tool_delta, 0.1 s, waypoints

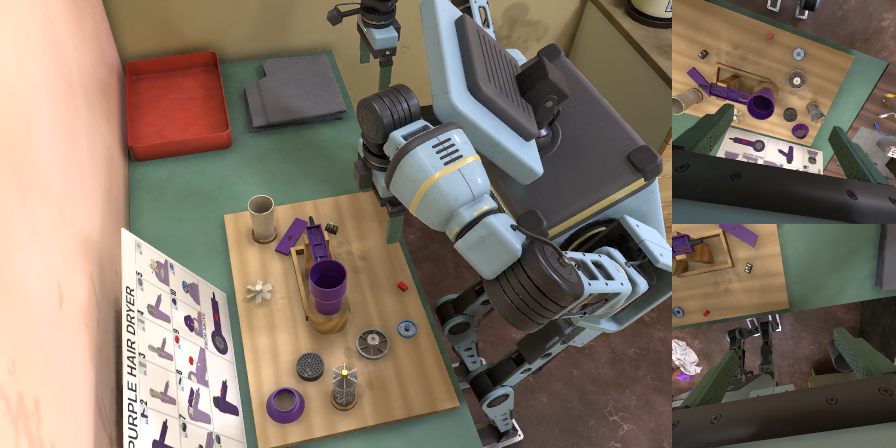R 83 802 1089, -1 100 -3, -28 3 96, 110. L 77 793 699, 0 100 0, 30 0 -95, 110. Base. Camera 1183, 0 76 64, 100 0 0

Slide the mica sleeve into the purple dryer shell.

R511534499511505507500 L500500500 B500500500
